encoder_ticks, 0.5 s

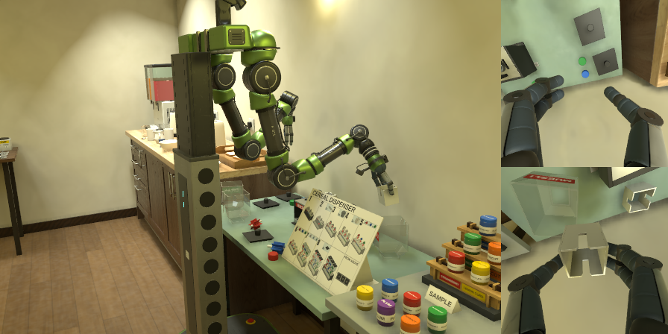R joints 9 5 113 -42 -96 -88, 540 -374 997, 40 -9 -91, 26 97 1, 52, tips 0 -35 145, 12 35 146, -12 35 147. L joints 11 16 119 -36 -109 -140, 505 367 1090, 0 1 -100, 32 95 1, 59, tips 0 38 145, 12 -38 146, -12 -38 147. Torso joints 704. Base. Camera -647 -1747 1494, 39 89 -22, 91 -41 -4
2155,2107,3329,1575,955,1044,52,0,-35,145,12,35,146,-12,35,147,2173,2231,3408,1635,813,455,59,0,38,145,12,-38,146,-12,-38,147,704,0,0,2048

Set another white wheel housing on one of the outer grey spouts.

1974,1978,3469,1550,865,1030,37,0,-12,139,12,16,142,-12,16,142,2173,2231,3407,1635,814,455,60,0,39,145,12,-38,146,-12,-38,146,704,0,0,2048
